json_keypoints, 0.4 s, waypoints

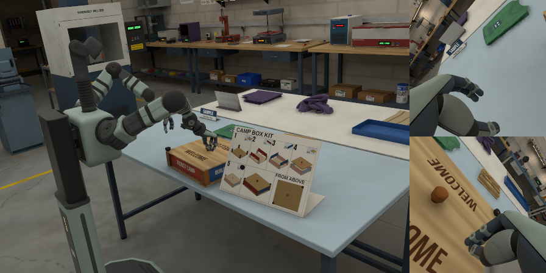R 509 -254 944, 0 0 -100, 99 -12 0, 0, tips 9 37 102, 20 40 105, 4 44 106, -9 35 51. L 529 159 950, 0 0 -100, -87 -49 0, 46, tips 12 -10 104, 20 -68 105, 5 -69 105, -9 -34 55. Base. Camera -459 -1599 1613, 54 77 -34, 79 -60 -10
{"right": {"points": [508.4, -253.0, 1064.4, 498.6, -252.4, 944.3, 518.5, -254.7, 944.4], "thumb": [9.0, 36.9, 101.6], "index": [19.6, 39.9, 104.8], "middle": [4.4, 44.4, 105.7], "ring": [-8.6, 35.0, 50.6]}, "left": {"points": [528.3, 159.3, 1069.6, 500.0, 143.0, 949.6, 557.4, 175.2, 949.7], "thumb": [12.5, -9.9, 104.4], "index": [19.9, -68.1, 105.2], "middle": [5.4, -68.6, 105.5], "ring": [-8.7, -33.8, 55.1]}, "base": [0.0, 0.0, 0.000]}

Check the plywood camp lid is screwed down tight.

{"right": {"points": [539.2, -152.0, 1064.3, 529.9, -155.3, 944.2, 548.9, -148.8, 944.3], "thumb": [8.2, 37.5, 102.1], "index": [19.4, 38.6, 104.2], "middle": [4.4, 42.1, 104.5], "ring": [-8.6, 35.0, 50.7]}, "left": {"points": [474.4, 80.0, 1055.2, 441.6, 72.5, 935.4, 505.8, 87.3, 935.0], "index": [19.9, -68.3, 105.2], "middle": [5.3, -68.4, 105.7], "ring": [-8.7, -33.8, 55.2]}, "base": [-0.2, 0.0, 0.000]}
